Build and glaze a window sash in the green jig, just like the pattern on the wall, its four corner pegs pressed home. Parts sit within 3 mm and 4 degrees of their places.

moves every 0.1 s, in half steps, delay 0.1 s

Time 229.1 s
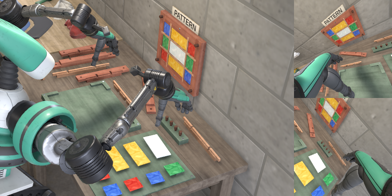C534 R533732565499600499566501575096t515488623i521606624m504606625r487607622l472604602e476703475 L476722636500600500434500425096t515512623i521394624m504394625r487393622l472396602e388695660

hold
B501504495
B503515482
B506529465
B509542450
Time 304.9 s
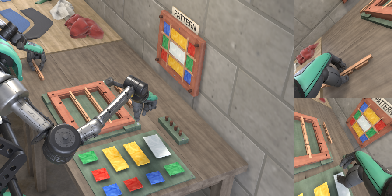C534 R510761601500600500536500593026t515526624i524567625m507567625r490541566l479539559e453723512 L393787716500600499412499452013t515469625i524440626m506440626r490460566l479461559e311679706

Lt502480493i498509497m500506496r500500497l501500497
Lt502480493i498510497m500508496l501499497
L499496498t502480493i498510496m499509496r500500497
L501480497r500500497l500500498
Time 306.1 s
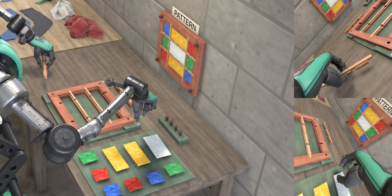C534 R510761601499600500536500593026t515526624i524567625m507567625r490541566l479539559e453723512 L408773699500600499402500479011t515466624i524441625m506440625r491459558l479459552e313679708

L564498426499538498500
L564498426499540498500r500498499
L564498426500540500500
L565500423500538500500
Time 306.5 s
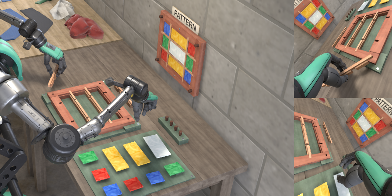C534 R510761602500600500536500593026t515526624i524567625m507567625r490541566l479539559e453723512 L421773683500600499400500507011t515466624i524441625m506440625r490458556l478458551e318703709

L565500423499538498500
L564498426499538498500
L564498426500538500500
L565498423502538499500
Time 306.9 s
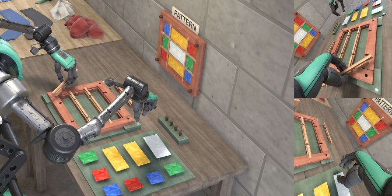C534 R510761601500600500536500593026t515526624i524567625m507567625r490541566l479539559e453723512 L434773667499600499406500535011t515466624i524441625m506440625r490457556l478459551e333724705

L565498423501538497500
L563500424499538498500
L563500424500538500500
L564498426500538500500
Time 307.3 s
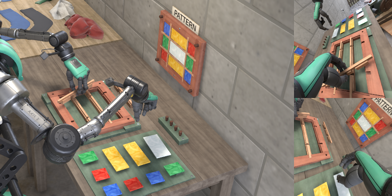C534 R510761601500600500536500593026t515526624i524567625m507567625r490541566l479539559e453723512 L448773651499600499420500560011t515466624i524441625m506440625r490457556l478459551e353734699

L564498426499538498500
L563498424499536498500
L560502428499534498500
L546514445499528498500
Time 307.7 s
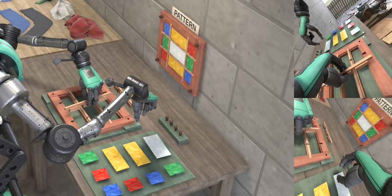C534 R510761601500600500536500593026t515526624i524567625m507567625r490541566l479539559e453723512 L461773634499600500440500580011t515466624i524441625m506440625r490457556l478459551e374736690

L528524464500518500500
L512518484500508500500
L505506496499502498500
hold
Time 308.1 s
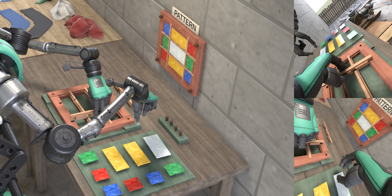C534 R510761601500600500536500593026t515526624i524567625m507567625r490541566l479539559e453723512 L468777626499600500453500588011t515466624i524441625m506440625r490457556l478459551e384736682

hold
L498502501497494499500
L498508501495492498500
L499506503495494498500
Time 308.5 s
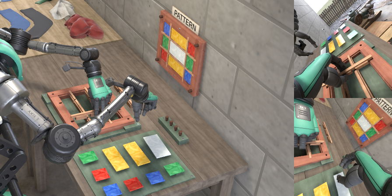C534 R510761601500600500536500593026t515526624i524567625m507567625r490541566l479539559e453723512 L468777626500600499451501587011t515466624i524441625m506440625r490457556l478459551e383736682

L499502503t503481494
hold
hold
hold
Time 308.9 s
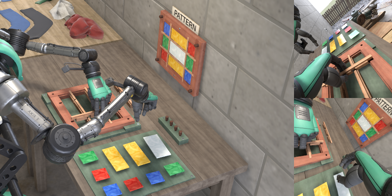C534 R510761601500600500536500593026t515526624i524567625m507567625r490541566l479539559e453723512 L468778626501600497449503586011t515466624i524441625m506440625r490457556l478459551e382737683

hold
hold
L500500500
hold
L499500498
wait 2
L500500500502500499500
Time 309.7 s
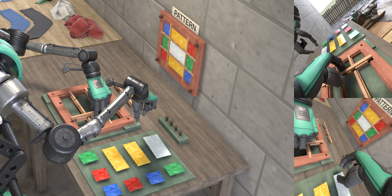C534 R510761601500600500536500593026t515526624i524567625m507567625r490541566l479539559e453723512 L468778626501600497449503586011t515466625i524441625m506440625r490457556l478459551e382738683

L500500500503502501500
L500506500
L500514500
L499518498
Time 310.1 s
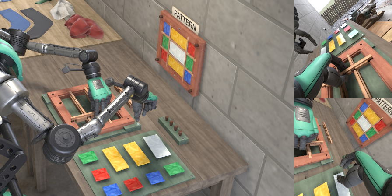C534 R510761601500600500536500593026t515526624i524567625m507567625r490541566l479539559e453723512 L468779626500600498450502587011t515466625i524441625m506440625r490457556l478459551e382737682

L500516500
L500510500
hold
hold
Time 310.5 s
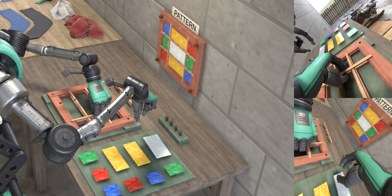C534 R510761601500600500536500593026t515526624i524567625m507567625r490541566l479539559e453723512 L468782626500600498450502587011t515466625i524441625m506440625r490457556l478459551e382738682

hold
L498506501t502490497i499505499m500505498
L498512501t500499500i500501500m500501500
Lt500501500i500499500m500499500
L500498500t500502500i500499500m500498500
